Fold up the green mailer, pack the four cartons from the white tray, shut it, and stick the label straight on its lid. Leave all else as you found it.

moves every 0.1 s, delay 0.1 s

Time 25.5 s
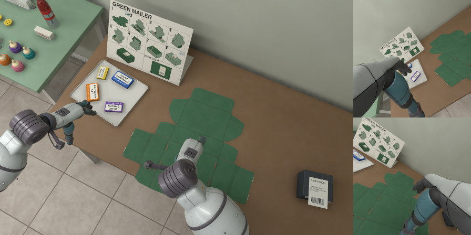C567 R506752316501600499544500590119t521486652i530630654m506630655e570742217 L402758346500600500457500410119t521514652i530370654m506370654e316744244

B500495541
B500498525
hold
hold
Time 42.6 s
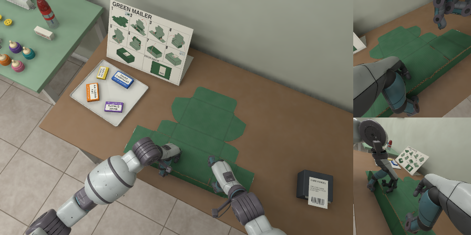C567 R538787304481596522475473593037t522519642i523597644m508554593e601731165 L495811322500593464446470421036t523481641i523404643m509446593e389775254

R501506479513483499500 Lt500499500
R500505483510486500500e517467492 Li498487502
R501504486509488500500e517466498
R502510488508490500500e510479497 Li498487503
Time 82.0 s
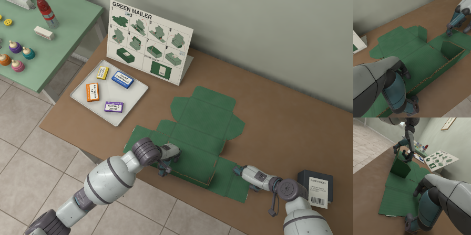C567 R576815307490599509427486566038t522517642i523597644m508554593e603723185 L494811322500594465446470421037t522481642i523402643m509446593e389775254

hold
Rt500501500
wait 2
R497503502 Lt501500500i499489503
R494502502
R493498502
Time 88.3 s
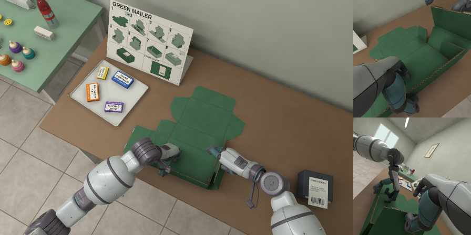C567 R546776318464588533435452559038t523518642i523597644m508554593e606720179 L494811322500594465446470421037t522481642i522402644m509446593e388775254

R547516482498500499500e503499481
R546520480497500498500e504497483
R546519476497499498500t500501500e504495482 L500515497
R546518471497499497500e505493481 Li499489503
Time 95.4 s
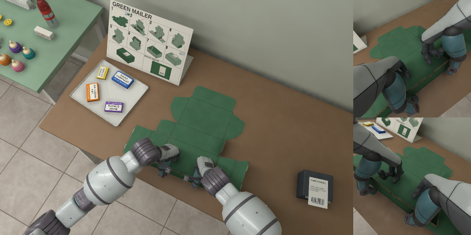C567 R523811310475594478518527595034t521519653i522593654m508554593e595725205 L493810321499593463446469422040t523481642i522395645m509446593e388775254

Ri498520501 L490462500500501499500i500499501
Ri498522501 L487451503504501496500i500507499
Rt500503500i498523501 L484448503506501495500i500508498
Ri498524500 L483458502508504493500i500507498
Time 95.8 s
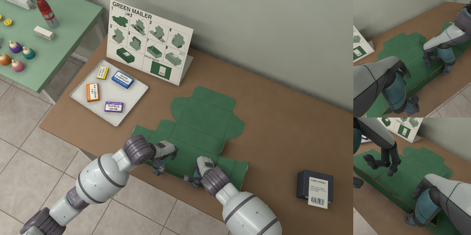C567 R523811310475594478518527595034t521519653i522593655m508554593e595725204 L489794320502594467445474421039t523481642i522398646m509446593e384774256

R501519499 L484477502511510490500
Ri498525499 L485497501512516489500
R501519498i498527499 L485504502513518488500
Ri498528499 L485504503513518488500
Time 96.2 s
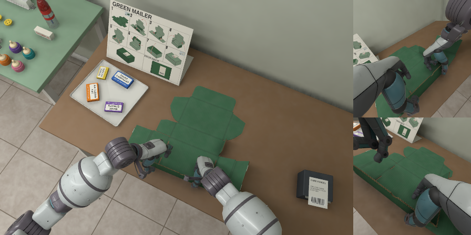C567 R523811310475594478518527595034t521519653i522593655m508554593e595725204 L483785321512598484428497430037t523481642i522402644m509446593e368772252

L485505503513518488500
Ri498529498 L485505503513518488500
Ri498530498 L485506503513518487500
Ri498531498 L485505503513518487500
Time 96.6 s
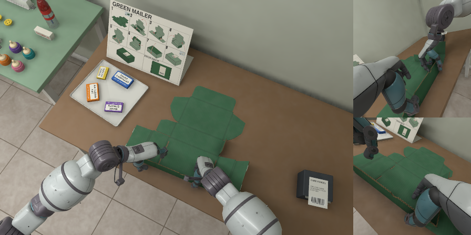C567 R523811310475594478518527595034t521519653i522593654m508554593e595725204 L477786321525597498414521453037t523481642i522402644m509446593e352768246

Rt500502501i498532498 L485505503512518487500
L485508504512517488500
Rt500501500i499533497 L487514505511515490500e481493491
Ri498534497 L490524504508511492500e491500489
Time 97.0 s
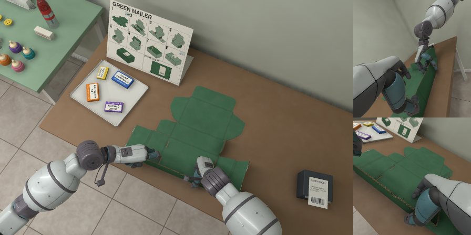C567 R523811309475594478518527595035t521519654i522594654m508554593e595725204 L472787322540591507411541480037t523481642i522402644m509446593e341763244

L496538504
Ri498534497 L500545506
Ri498535497 L503543510
L504531516500501500500
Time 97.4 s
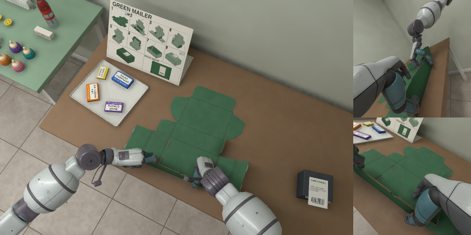C567 R523811309475594478518527595035t521519653i522594654m508554593e595725204 L471801323545589507412545486037t523481642i522402644m509446593e343766240

Rt500501500i498536497 L507519522500502501500
Ri499536497 L512511527500504501500
L520510530499505501500
Rt500499500 L529508527498508501500m500500503
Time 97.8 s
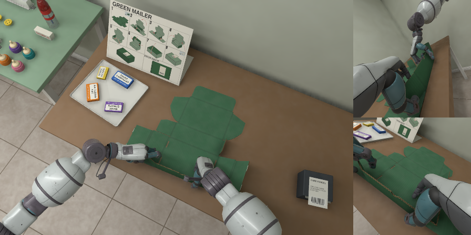C567 R523811309475594478518527595035t521519653i522595654m508554593e595725204 L475805332545589506411545490037t523481642i522402644m509446592e351767247

Ri499536496 L539502519497511501500m500500502
R502518500 L543497508496514501500
R502517500i499537496 L542496494494516501500t499500499m500500499
L536496483494517502500m500500499
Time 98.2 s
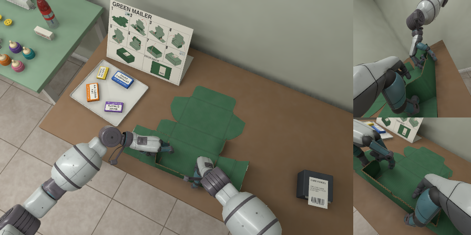C567 R523811309475594478518527595037t522518653i522595654m508554593e595725204 L490804335544590493410544504038t523482642i522402644m509446593e368767261

L529495473493517503500t500499499
L520496469493516504500
L510496471494514504500
R501517500i498537496 L503498480495510503500
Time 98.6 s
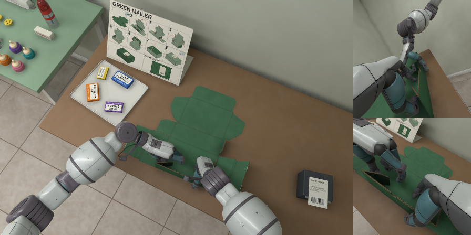C567 R523811309475594478518527595037t522518653i522595654m508554593e595725204 L498801322536590477411541521037t522481642i522402644m509446593e376765267

Rt499501500 L501501491497506502500
L500504505499499500500t502499500
Rt499503500 L499507521502491498500t504499500
L494509533504486497500t504500500
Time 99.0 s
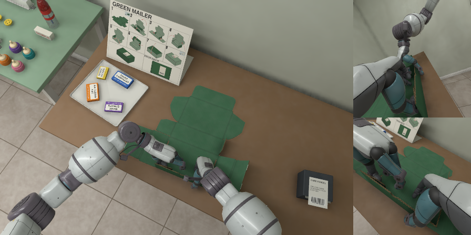C567 R522811309475594478518527595038t521517653i521597654m508554593e595725204 L498801322536590477411541521036t522481642i522402644m509446593e376765267

L486510537505484497500
Rt500502499 L478509533506483497500
Rt500502499i499535496 L470507527506483498500t500500501
Ri499535496 L469502524505486500500t499500500
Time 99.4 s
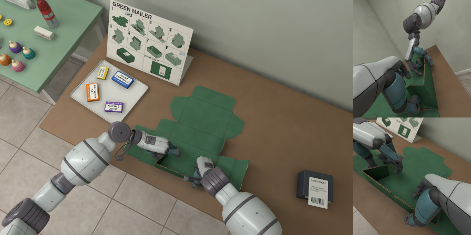C567 R522811309475594478518527595037t521519653i521597654m508554593e595725204 L492803333543590490410543507037t524481642i522402644m509446593e372766263

Rt500501500 L474496527504490503500
Ri499534496 L485495535503494507500t499500500
L497502546501497511500
L505509553500499514500
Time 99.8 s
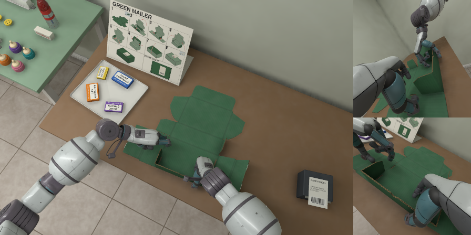C567 R522811309475594478518527595037t521519653i521598654m508554593e595725204 L482801347536593500407536498037t523481642i522402644m509446593e365762265

L509512556500499516500
Rt500500501i499533497 L506510547500499513500
L504506527500500508500
hold
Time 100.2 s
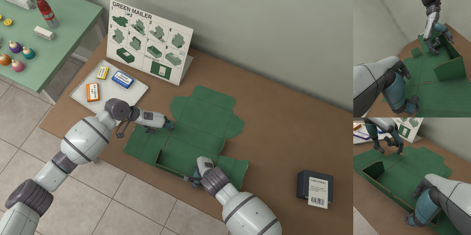C567 R523811310475594478518527595037t521518653i521597654m508554593e595725204 L483804364521598500402521497037t523481642i522402644m509446593e378755279

hold
hold
R502518500i499532496
hold
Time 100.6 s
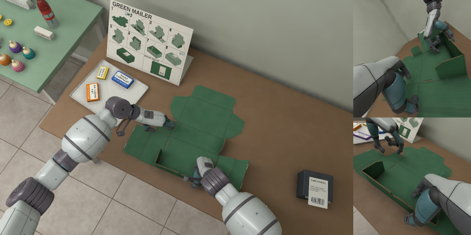C567 R522810309475594478518527595038t521518654i521598655m508554593e595725204 L483804364520598500402520497037t523481642i522402644m509446593e378755280

Rt500501499 L502504504
L502505504
Ri499532496 L503506505
Rt500501500 L502506505
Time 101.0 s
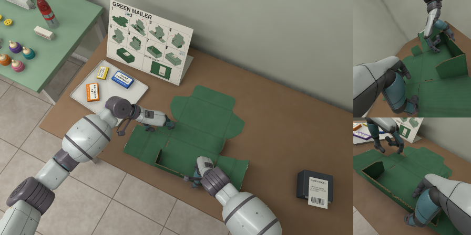C567 R522811309475594478518527595037t521519653i521598654m508554593e595725204 L483804365520598500402520497037t523481642i522402644m509446593e378755280

Ri499531497 L502505504
hold
hold
hold
Ri499530497 L503507523500499506500
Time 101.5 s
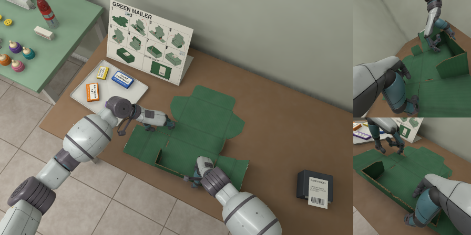C567 R522811309475594478518527595037t522518653i521598654m508554593e595725204 L484805365520598500402520497037t523481642i522402644m509446593e379755280

L506510540500499511500
R502517500 L506507537500500509500
Ri499528498 L504506517
R502518499
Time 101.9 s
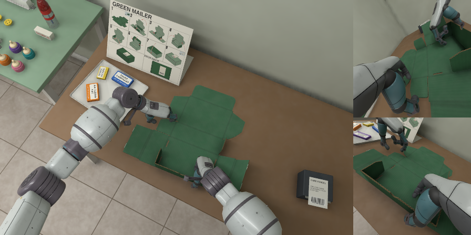C567 R523811310475594478518527595037t522519653i522597654m508554593e595725204 L485807376510599500401510496037t523481642i522402644m509446593e389748288

Ri498529498
R501517499
hold
Rt499501500i499528498
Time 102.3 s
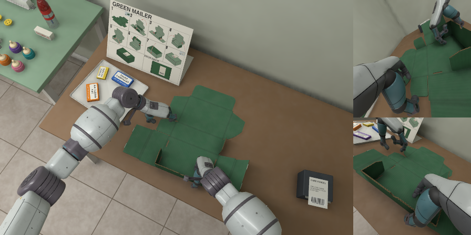C567 R522811310475594478518527595037t522518653i521598654m508554593e595725204 L484806376510599501401510496037t523481642i522402644m509446593e388748288

Ri499528498 L500507503499499498500
Ri499527498 L500512504499498496500
L500518504
Rt499501501 L502520503
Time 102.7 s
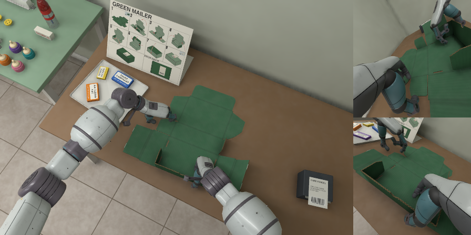C567 R522811310475594478518527595037t521518653i521598654m508554593e595725204 L484809376514599500401514495037t523481642i522402644m509446593e389750287

L502515502
L502509501
Rt500502500i499526499
Ri498526499
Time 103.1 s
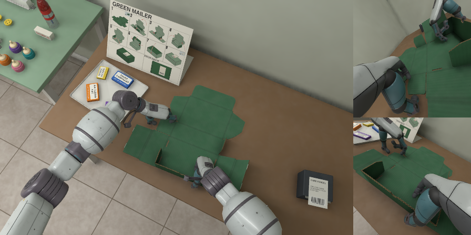C567 R523811310475594478518527595038t521518654i521598654m508554593e595725205 L485812376514599501401514495037t523481642i522402644m509446593e390750286

Lt500501500
Rt500502499 L501505502
L501508503
L501510503
L501503502
hold
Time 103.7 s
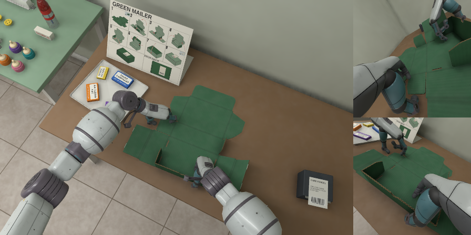C567 R522810310475594478518527595036t521520653i521597655m508554593e595725204 L485813376513599501401513495036t523480641i522402644m509446593e390750286

Lt500502501
Rt501500500i499526497
hold
Lt500501501
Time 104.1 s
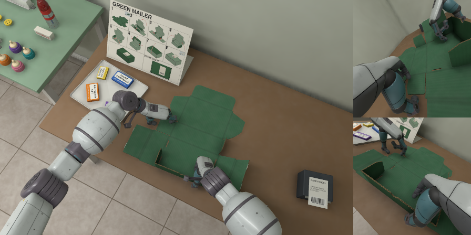C567 R523811310475594478518526595036t522519653i521597655m508554593e595725204 L485812376513599500401513495037t523481642i522402644m509446593e390750286

hold
L503504502
Rt499500501 L505504501
R501518499 L506504500
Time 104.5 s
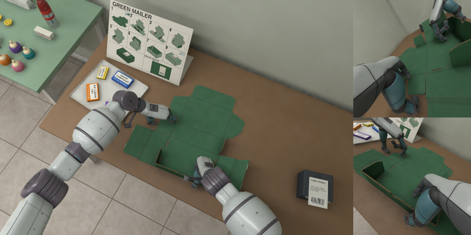C567 R523811310475594478518527595037t522519653i521598654m508554593e595725204 L485812376513599501401513495038t523482642i522402644m509446593e390750286

Rt499501500 L507504500
Ri499526499 L507504500
Ri499516501 L508504500
Rt500504500i500501501m500500498 L507504500
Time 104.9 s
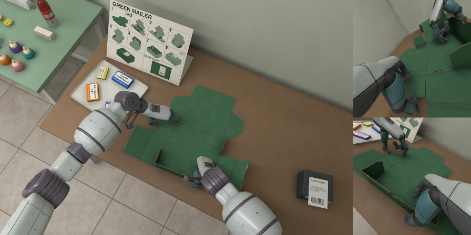C567 R523811310475594478518527595037t521518653i522597654m508554593e595725205 L487812375513599501401513495038t522482642i522402644m509446593e391751286

Rt500507499i500495500m500499496 L501503503
Rt500505500i500497500 L500504503
Rm500500496 Lt500499500
R500516494t500505500i500498501m500500496
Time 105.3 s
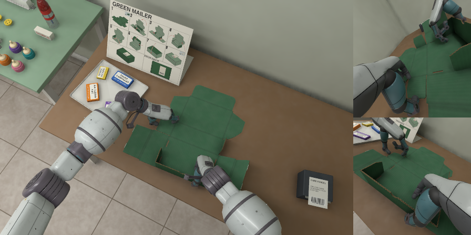C567 R523811311475594479518526595034t521519653i522592653m508554589e595725205 L487812376513599500401513495038t523482642i522402644m509446593e391751286

Rm500500496
Rm500500496
Ri500499501m500500497
Rt500503500i500500501m500501498 L503504500500501499500t500500499
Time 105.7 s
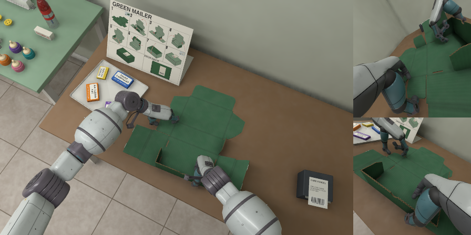C567 R523811311475594479518526595033t521520653i522592654m508554584e595725205 L487812375513599500401513495037t523481642i522402644m509446593e391751286

R500518494t500502500i500501501m500501501 L505504499
R500519494t500501500m500500503 L507500499500501498500
Ri500502500m500500504 L507493500
Rm500500503 L507484499500500495500t501498500
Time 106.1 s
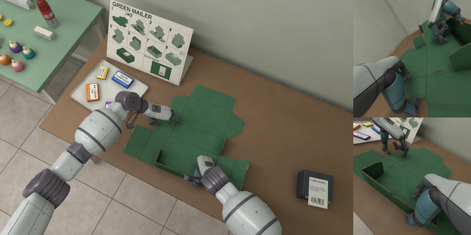C567 R523811311475595479518526595034t522518653i522592653m508554586e595725205 L488811375514599501401514496040t521484642i522402644m509446593e391751286

Rt500502500m500500503 L507476498500500491500t501497499
Ri499503501 L508475496500500486500t502496499
R499519494i499503502m500500502 L510476496500500482500t503495498
Rm500500502 L511480495500499480500t503495498
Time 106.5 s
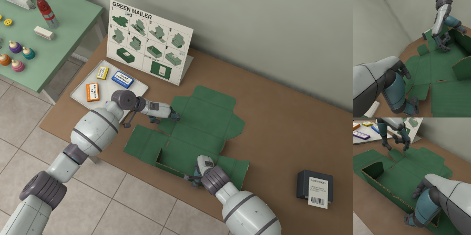C567 R523811311475594479518526595035t522518653i522592653m508554589e595725205 L490801374530595501405530497039t521484642i522402644m509446593e388753283

L513485494500499480500t503495499
L514491493500499480500
Rm500500501 L516495493500500479500
L521502491500500483500t502500501
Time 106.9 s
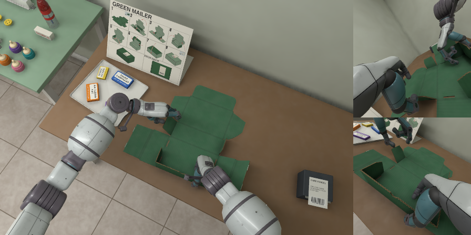C567 R523811311475595479518526595035t522517653i522591653m508554591e595725205 L495793371554584502416554497033t523477640i522402644m509446593e389760276

L526510490t502502502
R500520493 L530515491500499501500t501507503
L529519493499500510500t499512504
Ri499504501 L528516494499500516500t498510502
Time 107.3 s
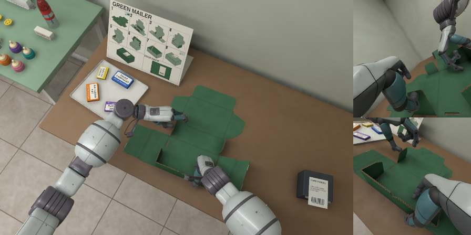C567 R523811311475595479518526595035t522517653i522591653m508554591e595725205 L504796367557582502418557497033t525477641i522402644m509446593e393762273

L525511496500500518500t498505501
R500519493 L523517494500500518500t497503501e510485517
L521522495499500517500t499501500
L516523497499500513500
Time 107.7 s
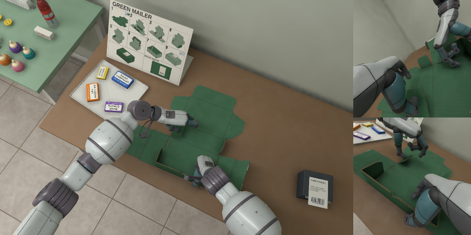C567 R523811311475595479518526595035t522517653i522591653m508554591e595725205 L513803364532595501405532496040t521485643i522402644m509446593e399756281

R499520493 L511523498500500507500t501499499
L506517499t501498499
R499520493 L503510500
Lt501498500
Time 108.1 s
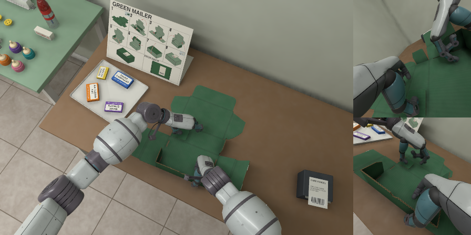C567 R523811311475595479518526595035t522517653i522591653m508554591e595725205 L516809364526596501404526496039t522483642i522402644m509446593e403756281

hold
hold
L495489503499500500500t500502504i499498503
L487476505t500505508i499495509
L478471511t500505510i499492510
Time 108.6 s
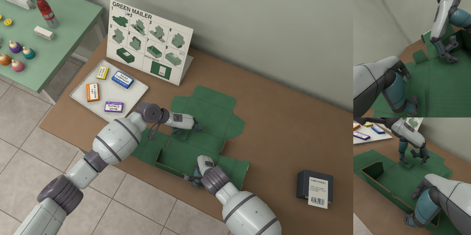C567 R523811311475595479518526595035t522517653i522591653m508554591e595725205 L513804364526597501404526496041t522484646i522399648m509446593e400755282

L472479513499500501500t499507507i500494506
L467483517499500503500t497509504i500491502
L465484518498499505500t498511501i500491500
L469483515495494505500t500509500
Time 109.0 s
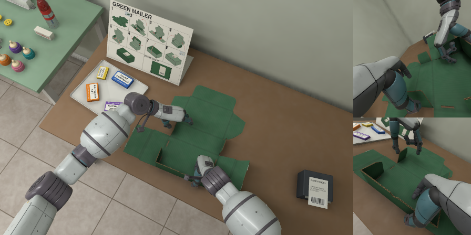C567 R523811311475595479518526595035t522517653i522591653m508554591e595725205 L500795369523597501403523495057t520494653i521388655m509446593e391752285

L475485510490488504500
L483490505486482502500
L488495501484478499500
L490498498483475497500
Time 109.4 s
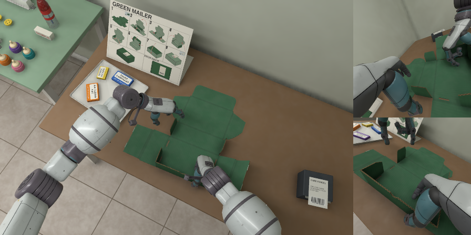C567 R523811311475595479518526595035t522517653i522591653m508554591e595725205 L493790371521597491405518474064t521500653i521385654m509446593e386750286

L489499498483475497500
L490498498483475497500
L490499498483475497500
L490499498483475497500
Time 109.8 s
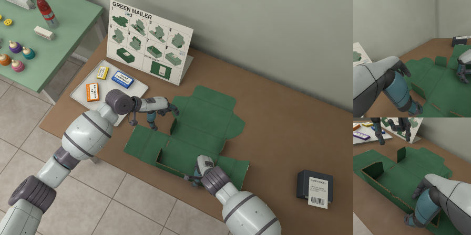C567 R523811311475595479518526595035t522517653i522591653m508554591e595725205 L488788368532592477424510436064t521500653i521385654m509446593e378755279

L490499498484475497500
L490499497484475497500
L490500498483476497500
L494505502482480493500
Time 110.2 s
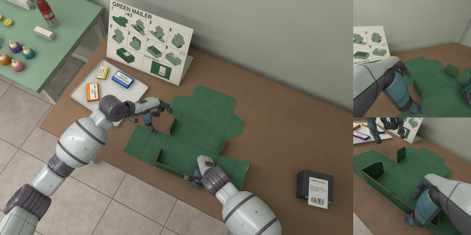C567 R523811311475595479518526595035t522517653i522591653m508554591e595725205 L485787367544585471448499415064t521500653i521385654m509446593e374758274

L499511508481485488500
L505518513481490482500
L508522517482493479500
L511525518482494477500
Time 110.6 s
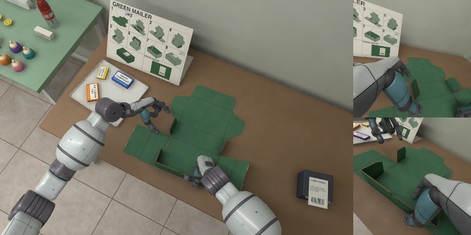C567 R523811311475595479518526595035t522517653i522591653m508554591e595725205 L486791370568562460463482409064t521500653i521385654m509446593e379764269

L511527517482494477500
L509536508483494482500
L507543497485494488500
L504532494491496494500
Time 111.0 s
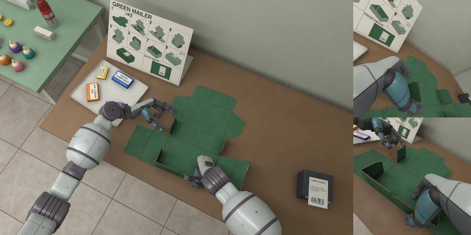C567 R523812311475595479518526595035t522517653i522591653m508554591e595725205 L490802373583532455463471412064t521500653i521385654m509446593e392767268

hold
hold
hold
L501504501
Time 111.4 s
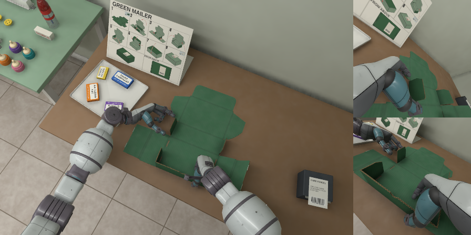C567 R523811311475595479518526595035t522517653i522591653m508554591e595725205 L491804372585529455464470412064t521500653i521385654m509446593e393768267

L506504500
L514504496
L521505493499501500500
L523505492
